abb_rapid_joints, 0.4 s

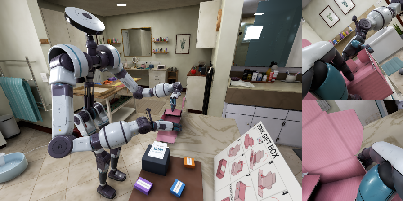R joints 29 31 -36 107 51 -35 57, 639 23 44, 0 88 -47, 100 -2 -5, 119, tips 21 -24 146, 29 141 147, 6 139 150. L joints 31 30 -4 93 96 -87 -74, 622 224 69, 11 -48 -87, -3 87 -49, 19, tips 21 -31 153, 22 -87 155, 9 -54 93. Torso joints 537. Base. Camera 835 -812 585, -34 86 -38, 93 36 -3
T_ROB_R: MoveAbsJ [29.3,31.3,-35.6,106.6,50.7,-34.7,57.3], vmax, fine, tool0;
T_ROB_R: g_MoveTo 119.0;
T_ROB_R: Set_thumb [20.6,-23.7,145.9];
T_ROB_R: Set_index [29.0,140.8,147.1];
T_ROB_R: Set_middle [5.7,138.6,150.2];
T_ROB_L: MoveAbsJ [30.9,30.4,-3.8,92.9,95.6,-86.8,-74.5], vmax, fine, tool0;
T_ROB_L: g_MoveTo 19.4;
T_ROB_L: Set_thumb [21.3,-30.6,153.3];
T_ROB_L: Set_index [22.3,-86.6,155.0];
T_ROB_L: Set_middle [8.7,-54.4,92.7];
Set_torso [537.0];
Set_base [0.0,0.0,0.0];

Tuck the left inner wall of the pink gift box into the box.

T_ROB_R: MoveAbsJ [29.4,31.3,-35.7,106.6,50.7,-34.8,57.3], vmax, fine, tool0;
T_ROB_R: Set_thumb [21.3,-23.2,146.1];
T_ROB_R: Set_index [29.7,138.7,148.1];
T_ROB_R: Set_middle [5.7,138.8,150.2];
T_ROB_L: MoveAbsJ [33.5,33.7,-11.4,97.8,82.5,-86.3,-68.1], vmax, fine, tool0;
T_ROB_L: g_MoveTo 11.3;
T_ROB_L: Set_thumb [21.4,-37.0,152.3];
T_ROB_L: Set_index [23.0,-78.2,153.5];
T_ROB_L: Set_middle [8.7,-54.4,91.7];
Set_base [0.1,0.0,0.0];
